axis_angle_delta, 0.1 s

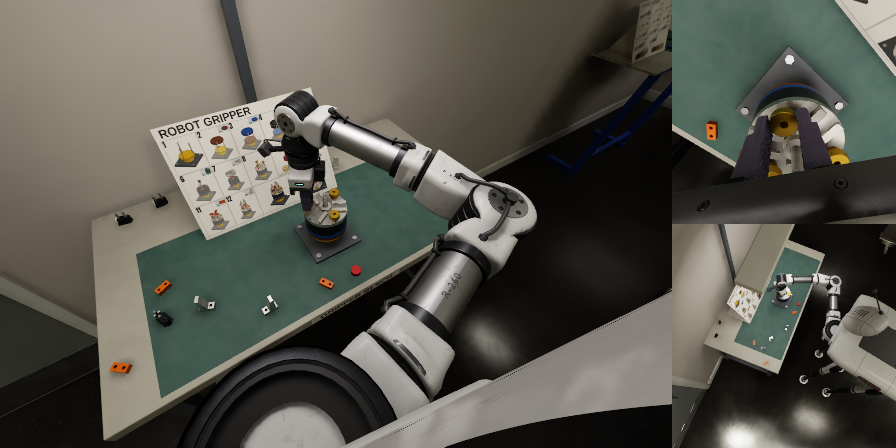R 700 -129 991, 0 0 -100, 91 -42 0, 25. Base. Head -21 51. Camera 241 -27 1474, 59 -22 -78, -36 -93 0

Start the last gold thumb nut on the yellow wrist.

position: 0.1 0.1 -0.2; rotation: 0.00 0.00 -1.00 32.0; gripper: 0.0
base: 0.0 0.0 0.0
